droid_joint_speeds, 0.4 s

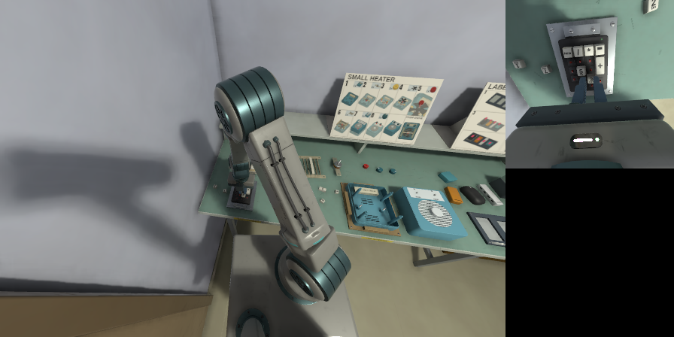R joints -42 35 -12 128 20 19 21, 393 203 61, 0 0 -100, -14 -99 1, 13. Torso joints 564. Base. Camera -1 151 767, 60 1 -80, 1 -100 0

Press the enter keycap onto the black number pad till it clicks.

[-0.25, 0.07, -0.25, -0.55, -0.17, 0.37, 0.28, 0.42, 0.001, 0.000, 0.000, 0.000]
